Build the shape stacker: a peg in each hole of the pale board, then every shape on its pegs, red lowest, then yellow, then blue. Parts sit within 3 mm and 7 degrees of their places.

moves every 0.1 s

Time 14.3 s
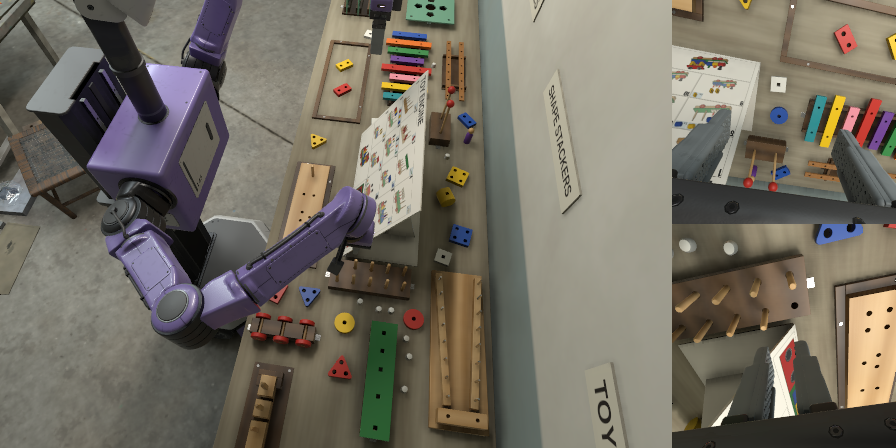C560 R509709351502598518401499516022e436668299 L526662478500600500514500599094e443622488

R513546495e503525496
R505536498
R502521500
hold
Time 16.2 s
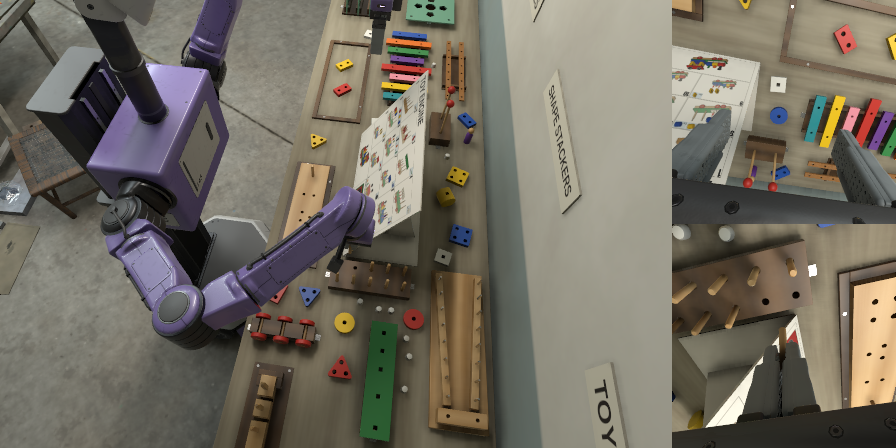C560 R507706357504598520402501518007e436667299 L526662478500600500514500599094e444622488

R461489553500506501500e499485505
R461497557500507501500e503487508
R464503560500508501500e509487513
R468507561501510500500e514486519
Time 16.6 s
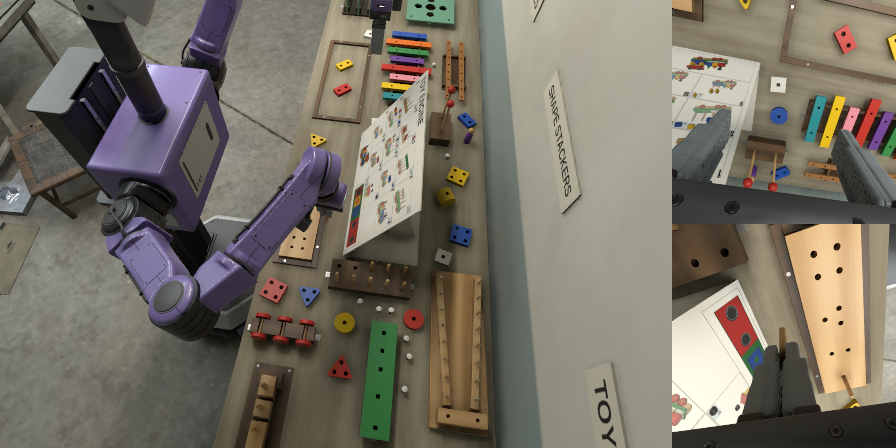C560 R494703374506598519403501526007e437662302 L526662478500600500514500599094e444622488

R469511561501509500500e516485523
R469515559501508500500e518487526
R471521551501506500500e518492525
R476526541501504500500e517498522
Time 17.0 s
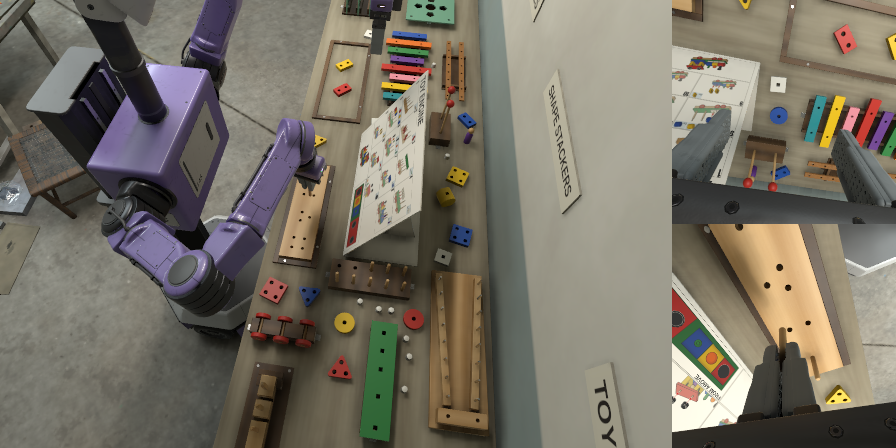C560 R481708398508598518407501537007e443656311 L526662478500600500514500599094e444622488

R485527526501503501500e513504514
R493524512
R498515504
hold
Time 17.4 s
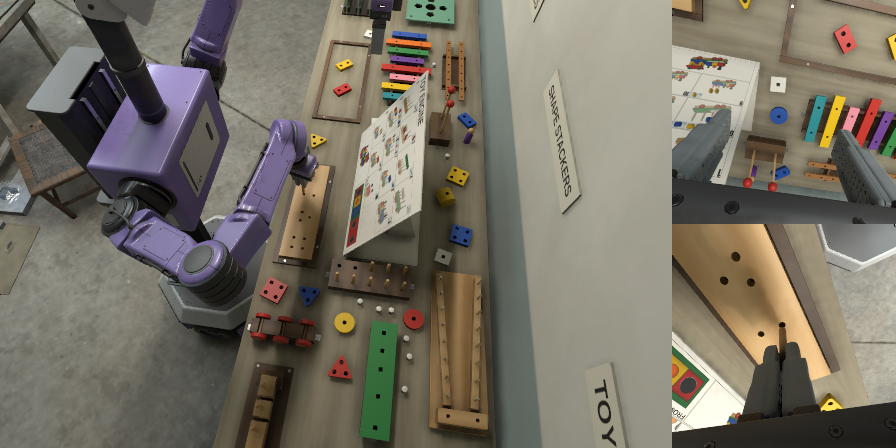C560 R478717405508598519408500540007e447658315 L526662478500600500514500599094e444622488

hold
hold
R500500500
R500502499
R500504499
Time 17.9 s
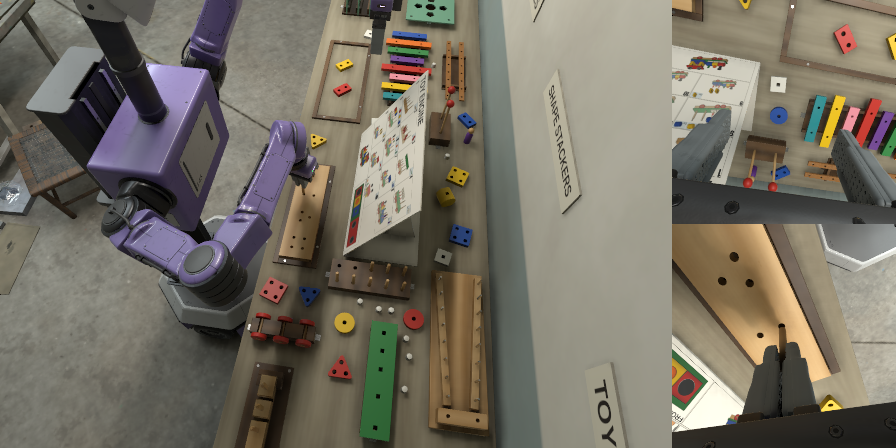C560 R477717405508598519408500540007e447658315 L526662478500600500514500599094e444622488

R500505500
R500506500
R500506500
R500507500
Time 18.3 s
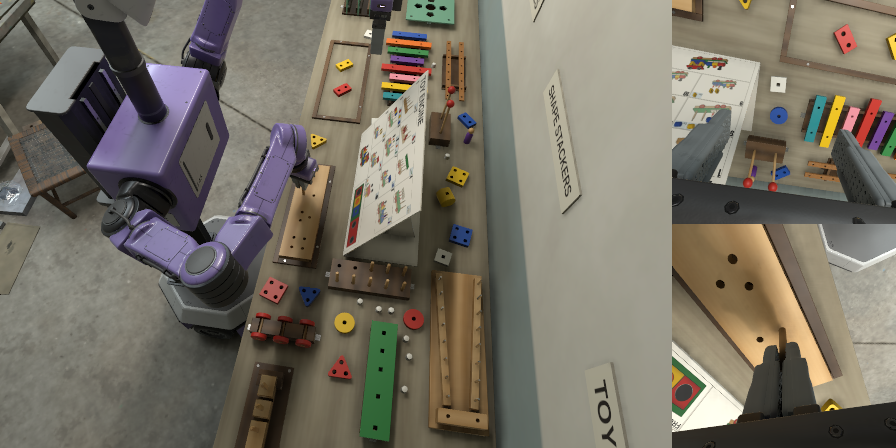C560 R477719405508598519408500540007e447659315 L526662478500600500514500599094e444622488

R500507500
R500507500
R500506500
R499506500
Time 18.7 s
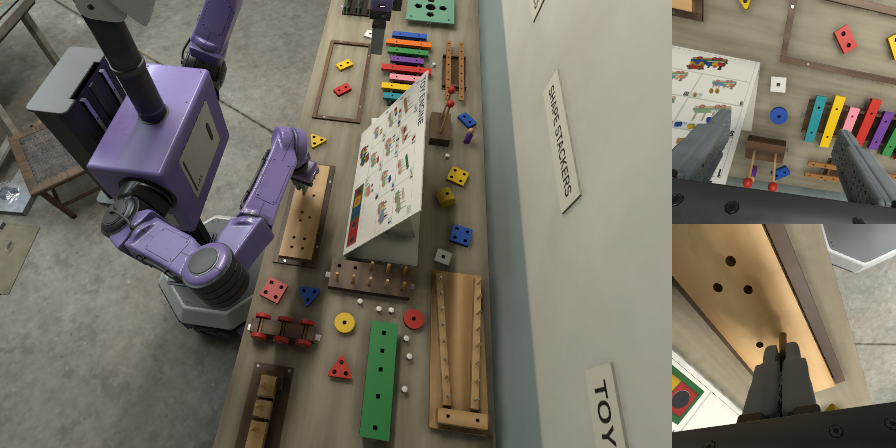C560 R478722405508598519408500540007e448660315 L526662478500600500514500599094e444622488

hold
hold
hold
R500500500500500500515
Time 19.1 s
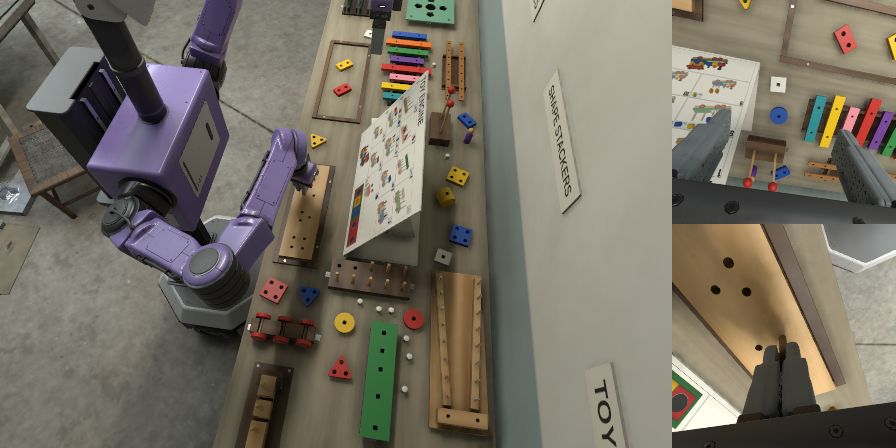C560 R477723405508598519408500540007e448660315 L526662478500600500514500599094e444622488

hold
hold
hold
hold
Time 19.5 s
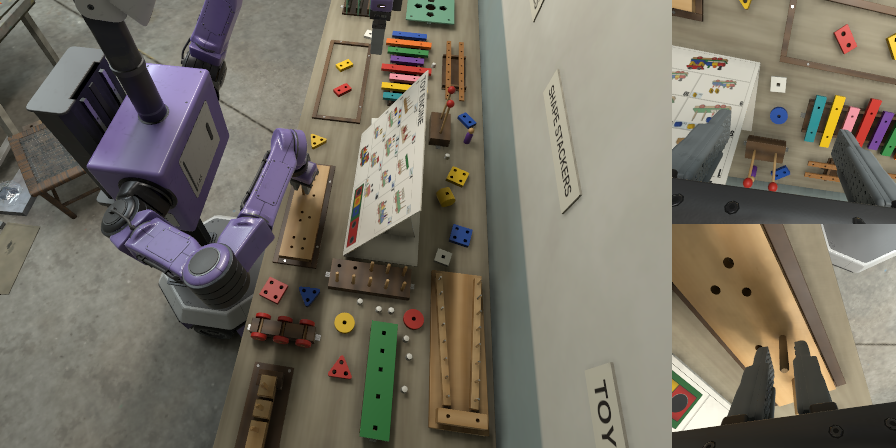C560 R477723405508598519408500540022e448660315 L526662478500600500514500599094e444622488

hold
R501485496e497497499
R503471490499500500500e491490494
R508464474497500501500e484488487
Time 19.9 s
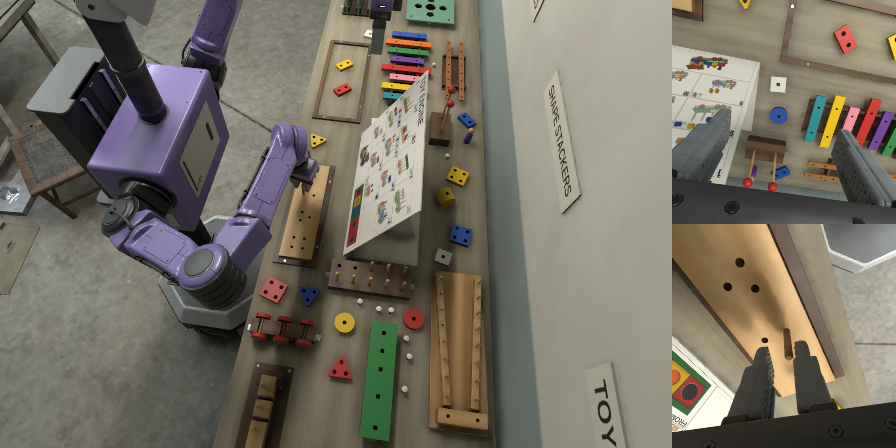C560 R478718404508598518408500540022e447659314 L526662478500600500514500599094e444622488

R513468457495501502500e480491481
R517476442493501503500e477497476
R519483434492500504500e477500476
R519489431492500504500e478503478
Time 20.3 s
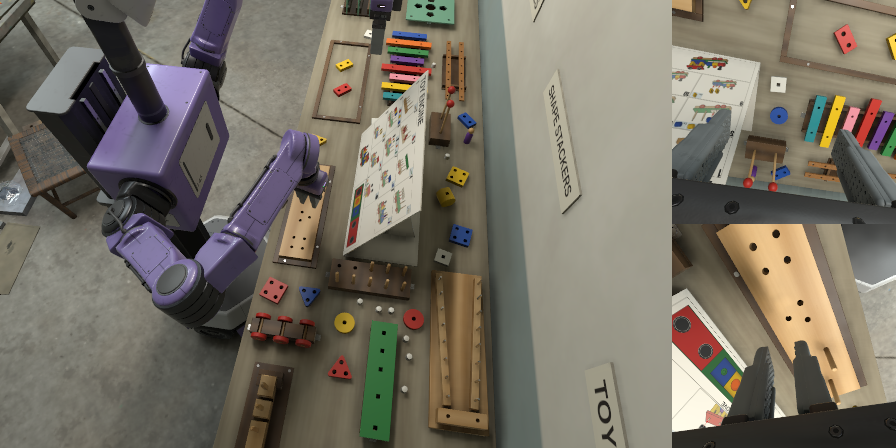C560 R484708382505599510408500540022e439657306 L526662478500600500514500599094e444622488

R520492430492501504500e480504480
R522493431493501503500e483505483
R526495433494500502500e486507486
R527504438496500501500e491510489
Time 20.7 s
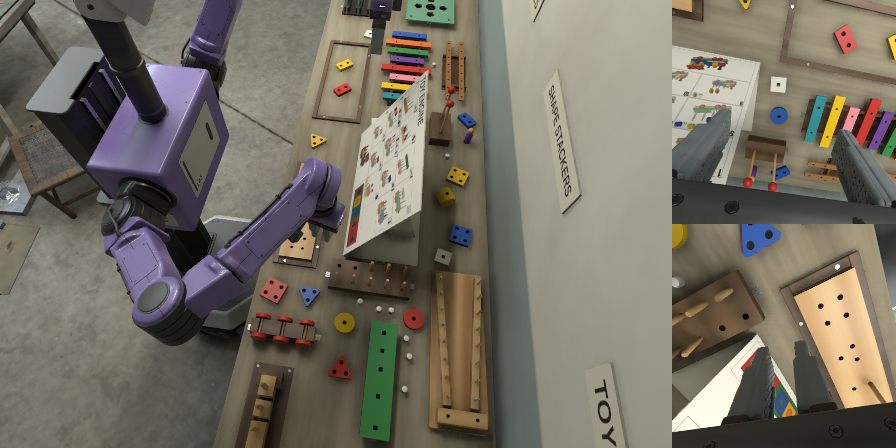C560 R493705357501600503409500540022e432659299 L526662478500600500514500599094e444622488

R526515444497500501500e495515490
R520529457e498519491
R514539471498500500500e500522492
R507540485
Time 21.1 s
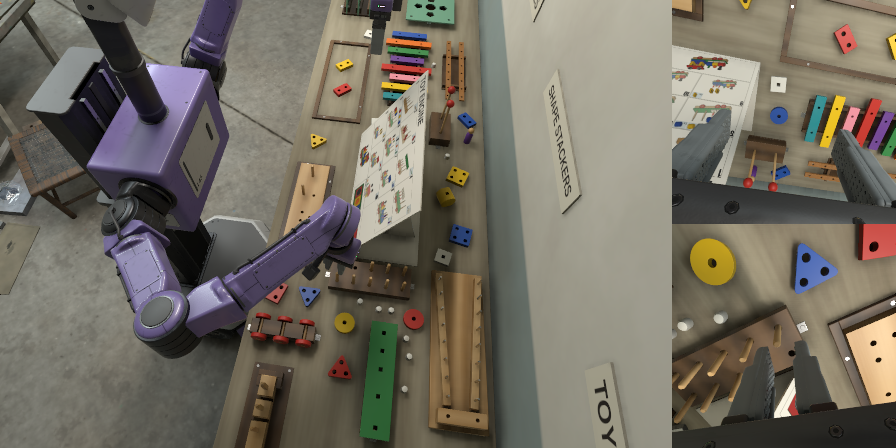C560 R500716342500600501409500541022e430666296 L526662478500600500514500599094e444622488

R503533493
R501520498
hold
hold
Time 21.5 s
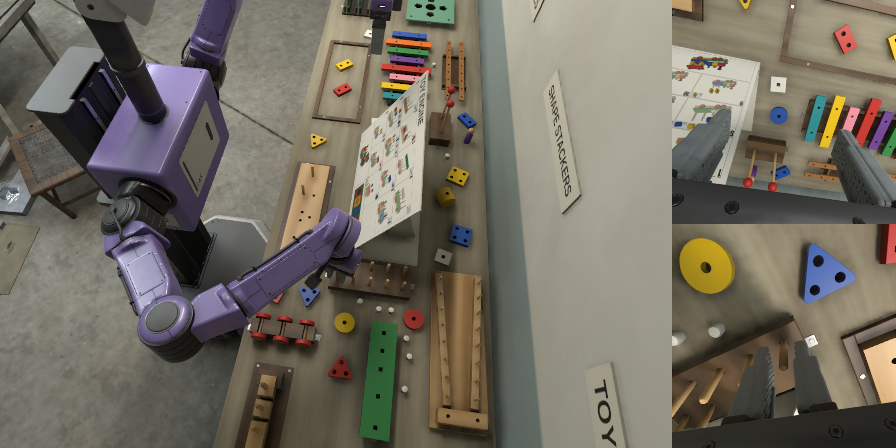C560 R500723341500600500409500541022e431669295 L526662478500600500514500599094e444622488

hold
R500500500500500500478
hold
hold
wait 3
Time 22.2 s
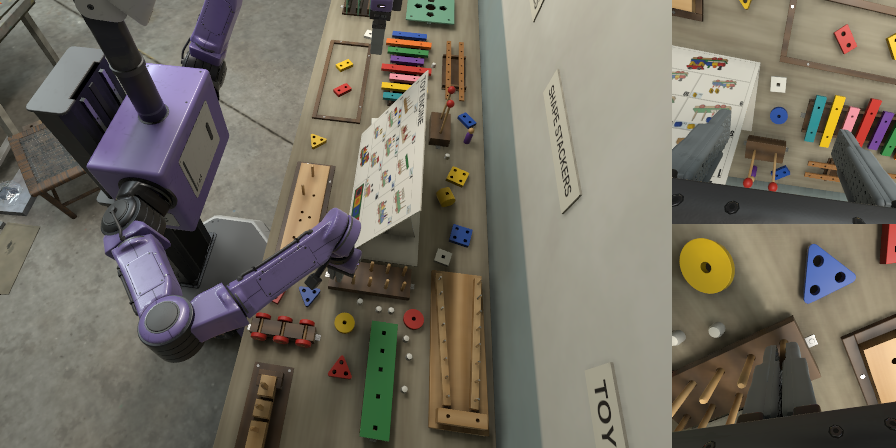C560 R501723341500600500409500541007e431669295 L526662478500600500514500599094e444622488

R499481501
R499463505
R496452520500499500500e505478511
R492457537500497501500e511478516
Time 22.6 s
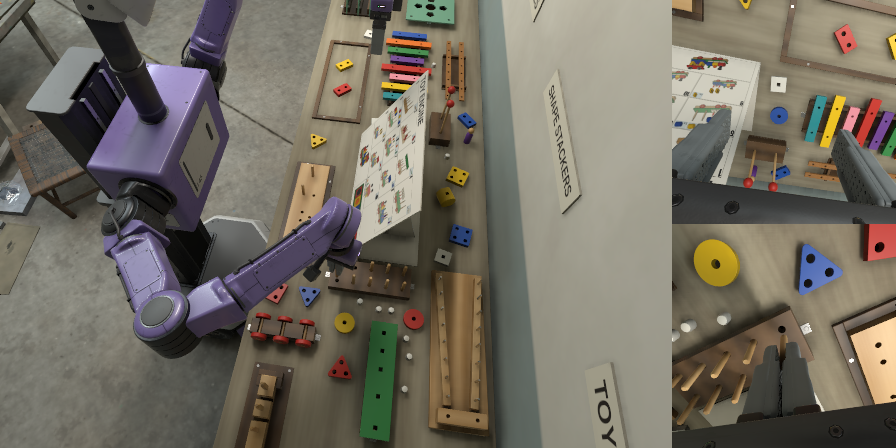C560 R500715342501600500409501541007e431664296 L526662478500600500514500599094e444622488

R489469555500496500500e517478522
R487482567500494500500e521479527
R485494574500491500500e525483531
R484501576500489500500e527488534
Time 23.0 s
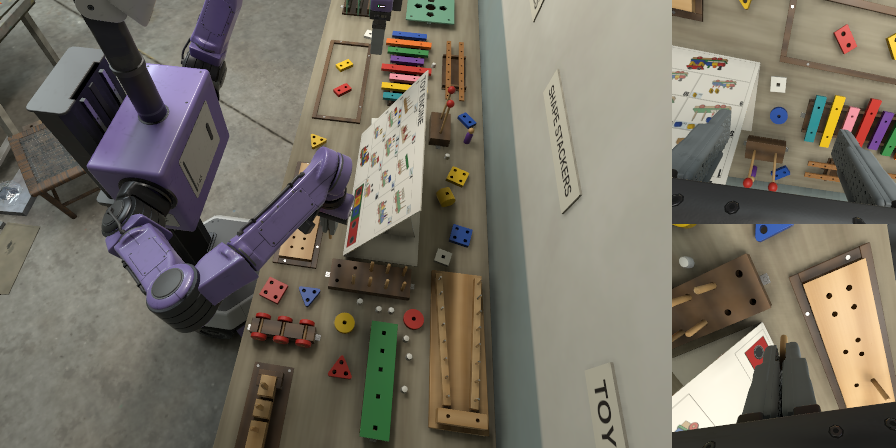C560 R496704363500600500406501535007e438656306 L526662478500600500514500599094e444622488

R482508575501488500500e528492537
R479514572501488500500e527497537
R478519566501490500500e524500535
R480523557501493500500e521503533
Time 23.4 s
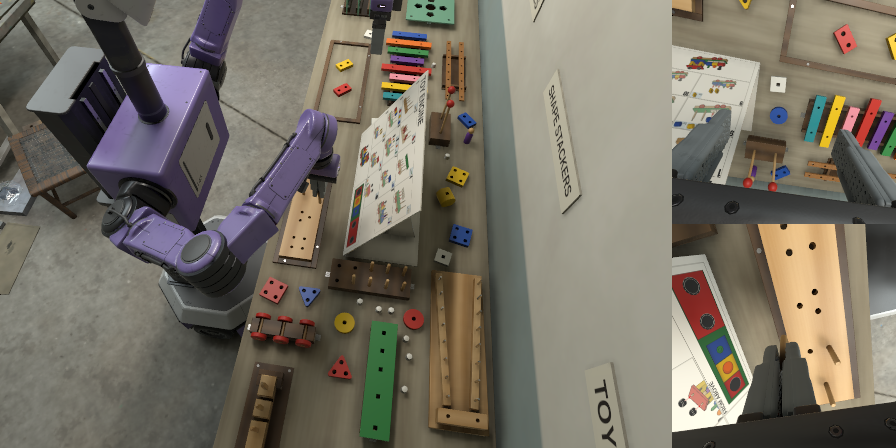C560 R489707390500600499402501520007e448654320 L526662478500600500514500599094e444622488

R486524539501495500500e516507523
R492523522
R497516508
hold
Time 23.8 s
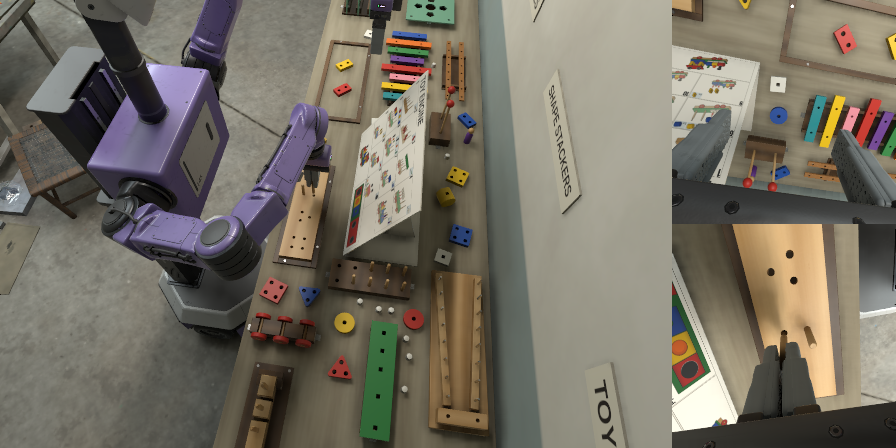C560 R484716404500600500401500515007e453656326 L526662478500600500514500599094e444622488

hold
hold
hold
R500501500
R500503500
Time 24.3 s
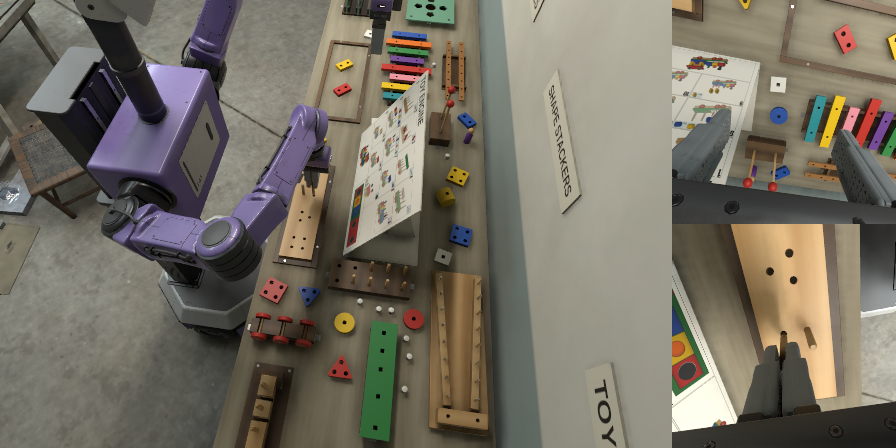C560 R484717404500600500401500515007e453657326 L526662478500600500514500599094e444622488

R500506500
R500507500
R500507500
R500506500
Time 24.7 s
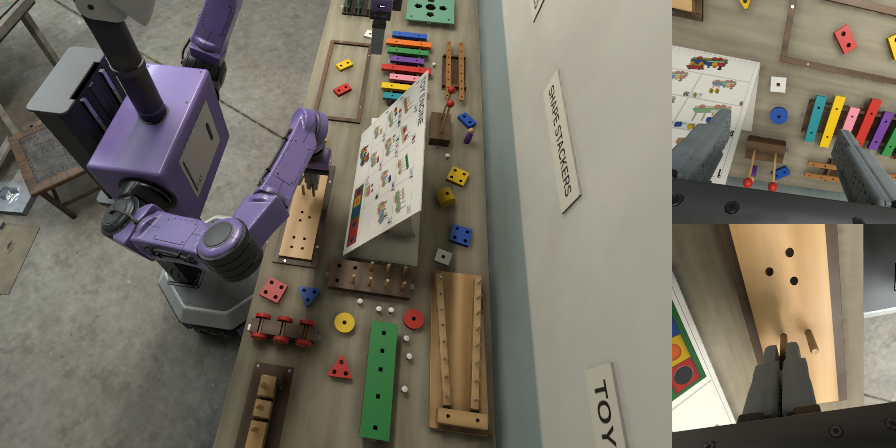C560 R484719404500600500401500515007e453658326 L526662478500600500514500599094e444622488

R500506500
R500507500
R500507500
R500507500
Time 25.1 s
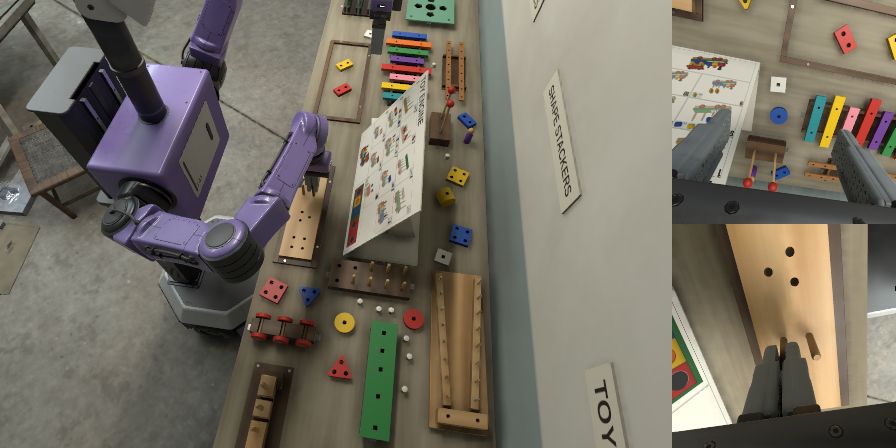C560 R484722404500600500401500515007e454659326 L526662478500600500514500599094e444622488

R500505500
hold
hold
hold
hold
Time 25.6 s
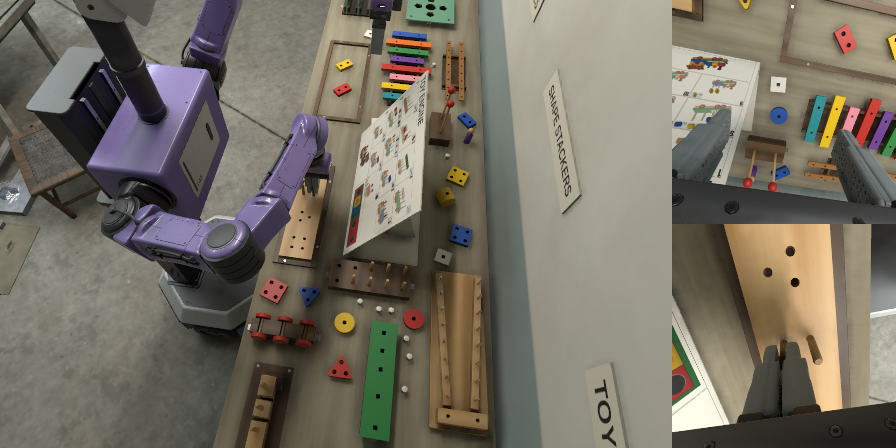C560 R484723404500600500401500515007e454659326 L526662478500600500514500599094e444622488

R500500500500500500510
R500500500500500500509
hold
hold
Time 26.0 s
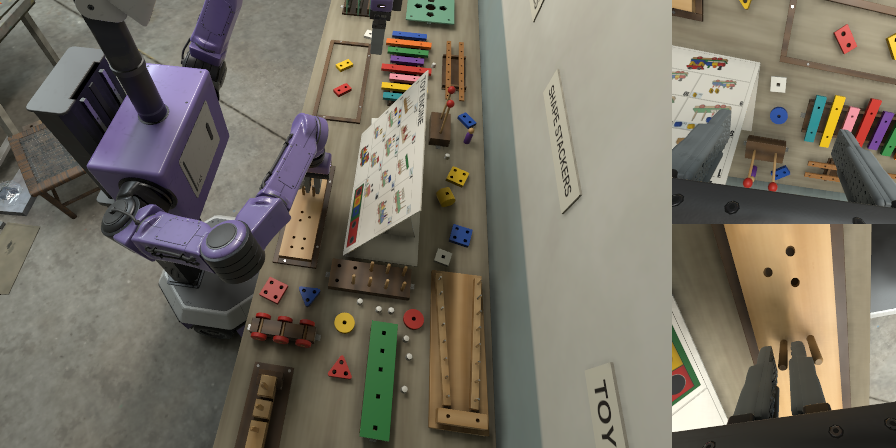C560 R484723404500600500401500515016e454659326 L526662478500600500514500599094e444622488

hold
hold
R501484496500501500500e496495496
R504469490500503500500e491488493
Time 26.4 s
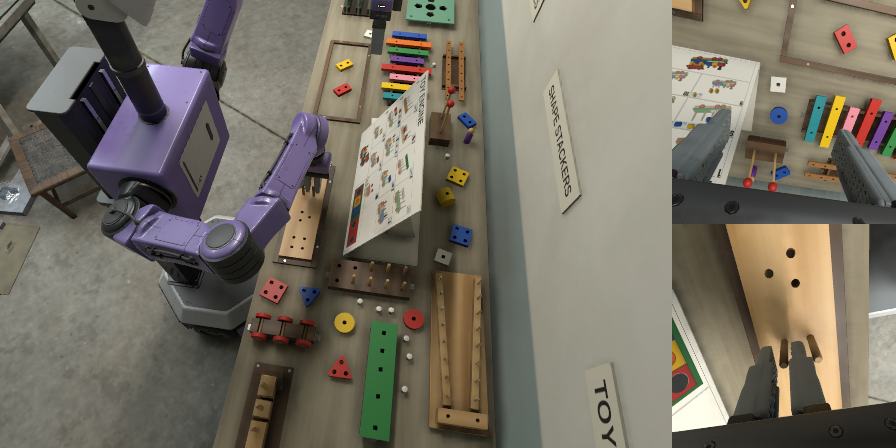C560 R484722404500600500401500515016e454659326 L526662478500600500514500599094e444622488

R510458474500505500500e484484483
R515459459500506500500e480487476
R520465445500506500500e477493469
R522472439500505500500e478498469
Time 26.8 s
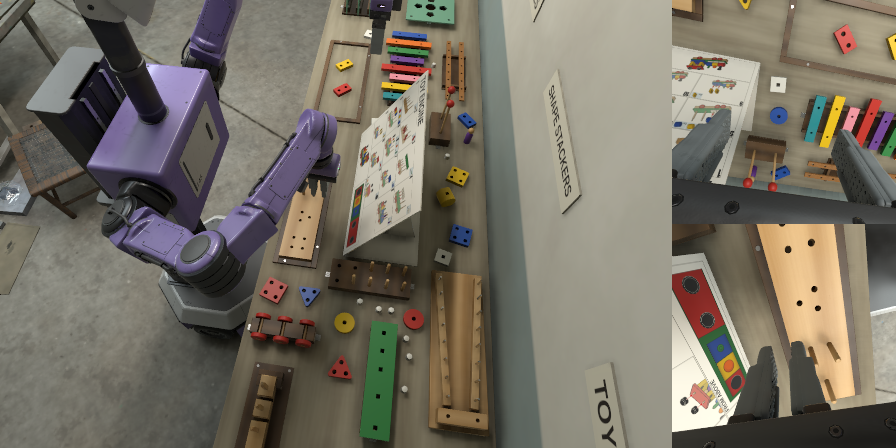C560 R490705388501600500403501523016e447654318 L526662478500600500514500599094e444622488

R524479436500505501500e479502471
R525483435500506501500e481504475
R528489434499507500500e485507479
R531492435499507500500e489508484
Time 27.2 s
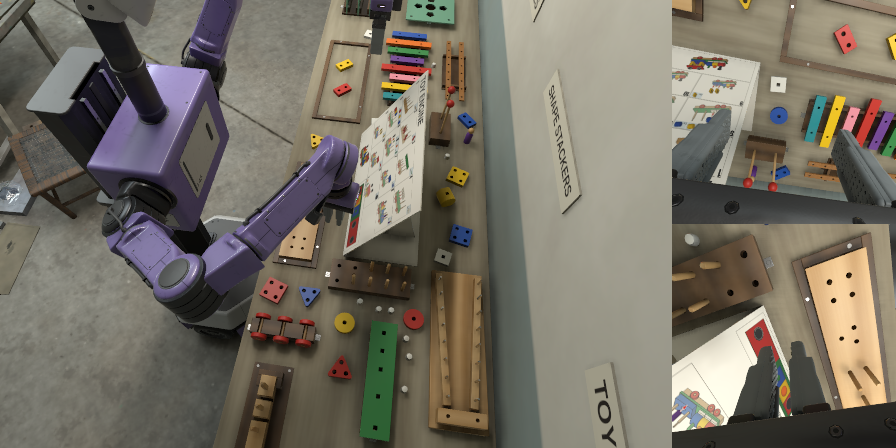C560 R500699364500600501405500530016e439656308 L526662478500600500514500599094e444622488

R536499438499507500500e497510491
R540505442499507500500e504512497
R540518451499506500500
R536531462499504500500
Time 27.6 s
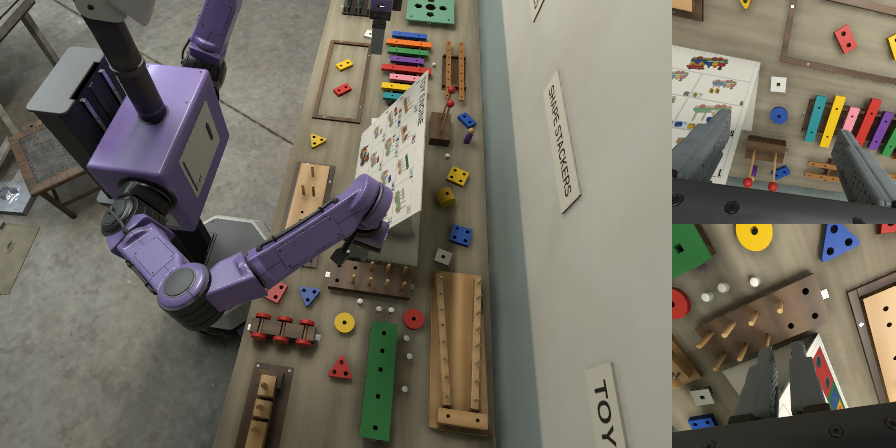C560 R513701346500600501407500537016e440660306 L526662478500600500514500599094e444622488

R527545475499503500500
R517551485499502499500
R508547493499502499500e504524495
R503536498
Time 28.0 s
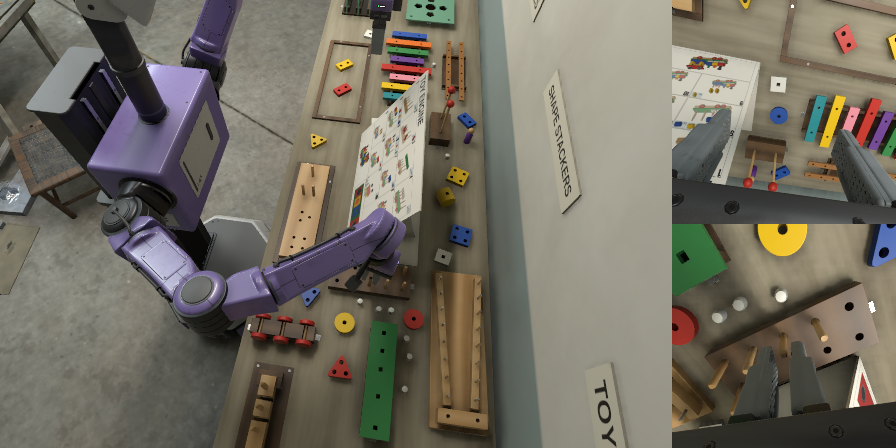C560 R520719338500600500409500541016e443668306 L526662478500600500514500599094e444622488

R501521500
hold
hold
hold
R500500500500500500484
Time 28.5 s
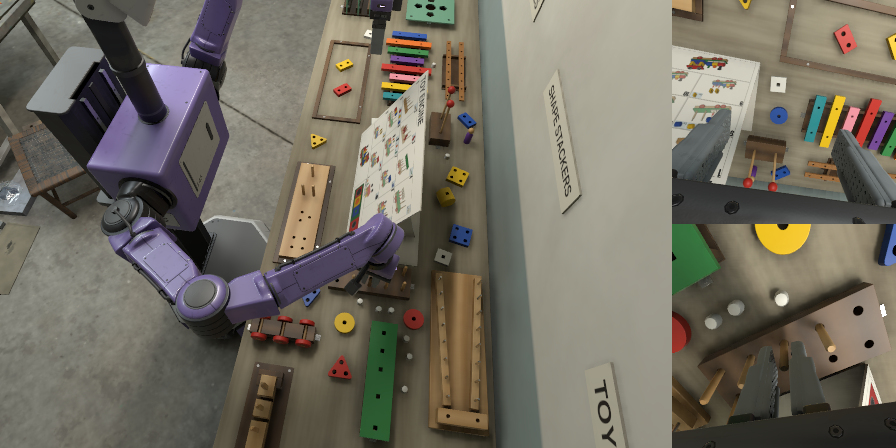C560 R520723338500600500409500541016e443671305 L526662478500600500514500599094e444622488

hold
hold
hold
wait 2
R500482500
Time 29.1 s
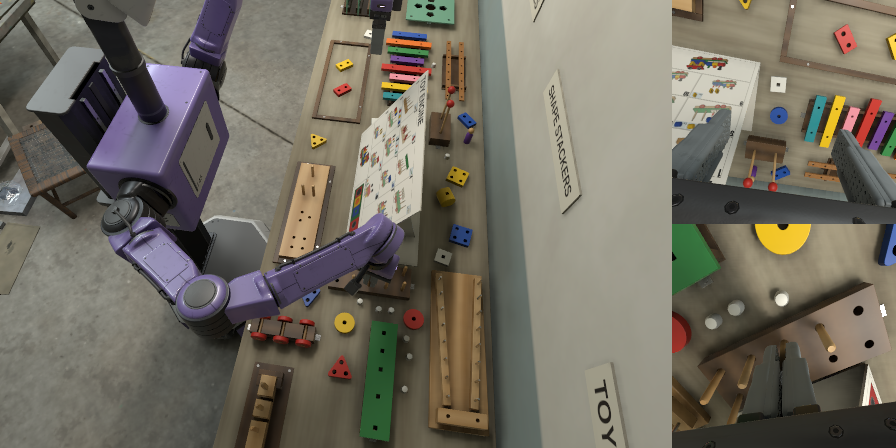C560 R520723338500600500409500541007e443671305 L526662478500600500514500599094e444622488

R498465502500499500500
R490451510
R480452520500498500500e492478501
R468461533500497500500
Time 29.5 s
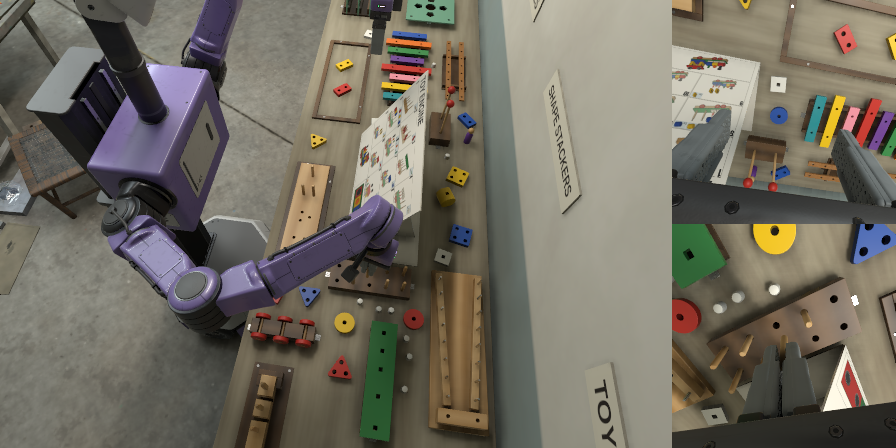C560 R518710340500600500408501540007e442663306 L526662478500600500514500599094e444622488

R460474542500497501500
R453487548500496501500
R451496551500494501500e491489498
R451504553501491501500e497494500
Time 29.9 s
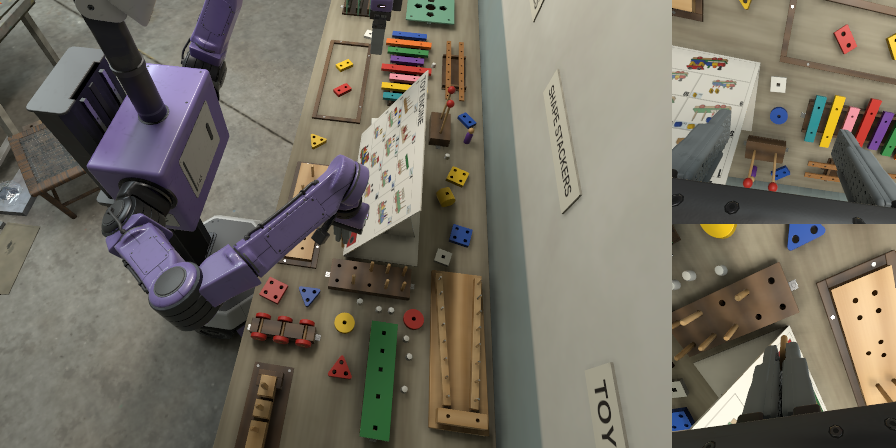C560 R501701358501600499406501535007e437657305 L526662478500600500514500599094e444622488

R454509554501489501500e503496505
R457515555501489501500e508496510
R460520555500490501500e513497515
R465524551500492501500e516500517
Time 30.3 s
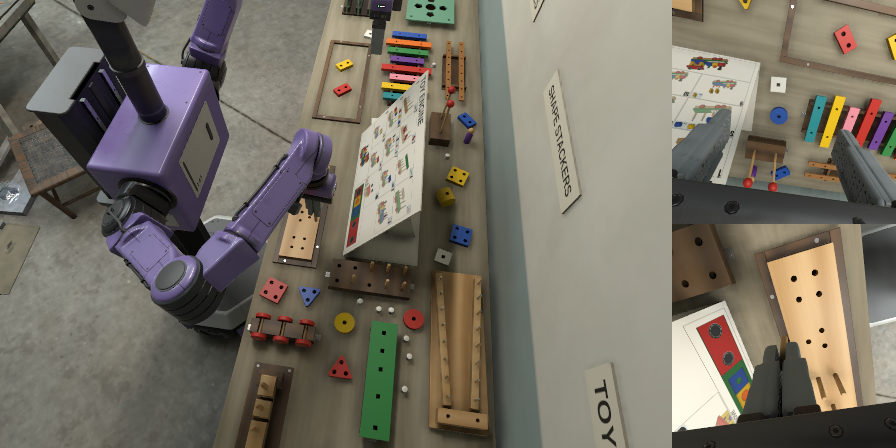C560 R485706378501600499402501522007e439655308 L526662478500600500514500599094e444622488

R471526543501493501500e517503517
R481526528501495500500e514507512
R489523515501497500500e510509506
R496515506
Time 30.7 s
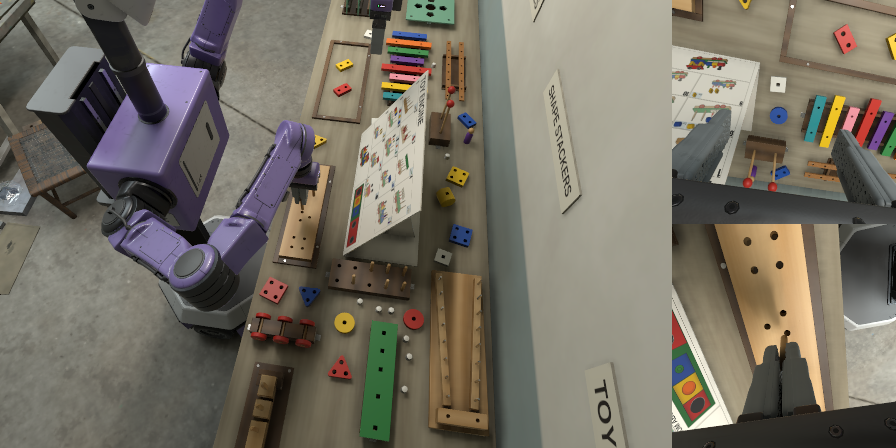C560 R478714389500600499401500515007e445657313 L526662478500600500514500599094e444622488

hold
hold
R500500500
hold
R500501500
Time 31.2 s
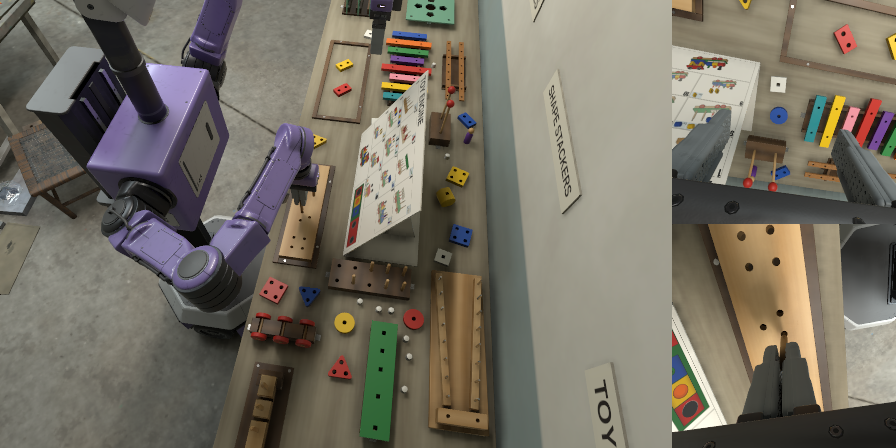C560 R477717390500600500401500515007e445658313 L526662478500600500514500599094e444622488

R500503500
R499505500
R499506500
R500506500
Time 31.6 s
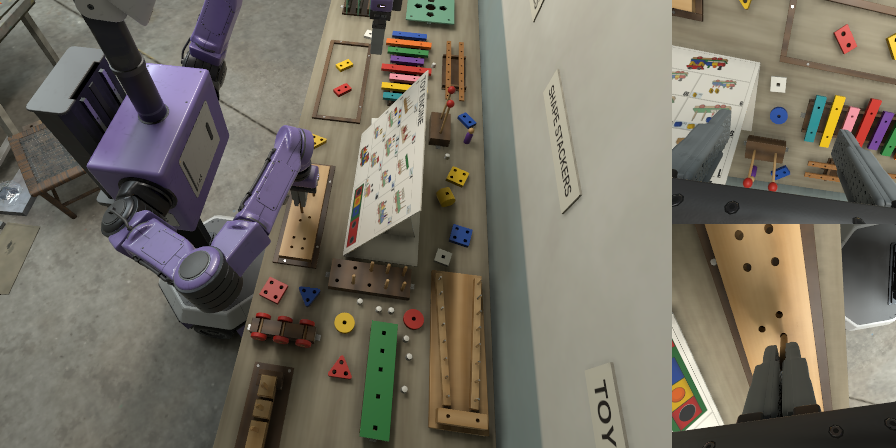C560 R477718390500600500401500515007e445658313 L526662478500600500514500599094e444622488

R500507500
R500507500
R500507500
R500506500
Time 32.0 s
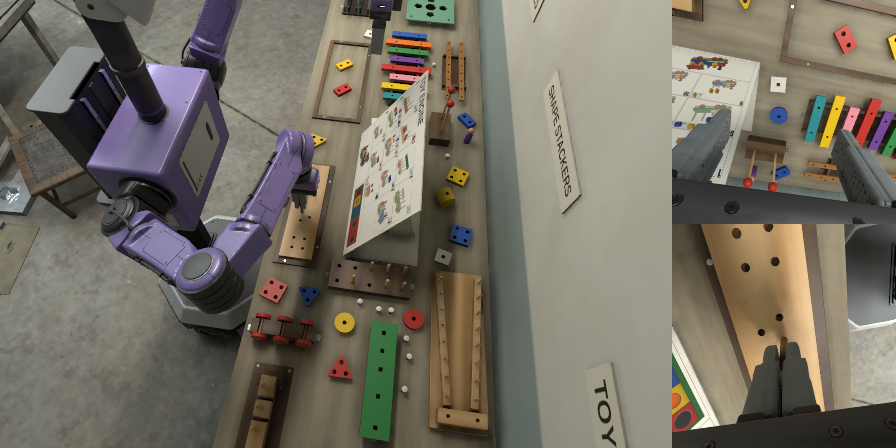C560 R477721390500600500401500515007e446660313 L526662478500600500514500599094e444622488

R500506500
R499506500
hold
R500502500
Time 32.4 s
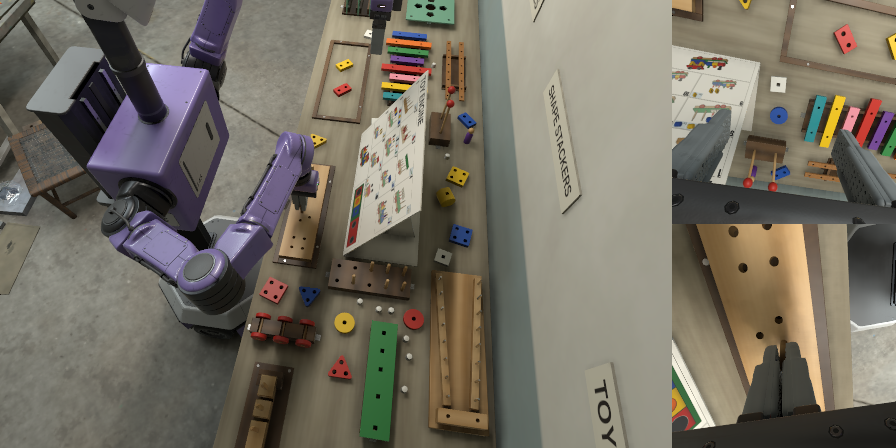C560 R477723390500600500401500515007e446660313 L526662478500600500514500599094e444622488

hold
hold
R500500499500499500515
hold
R500500500500500500500
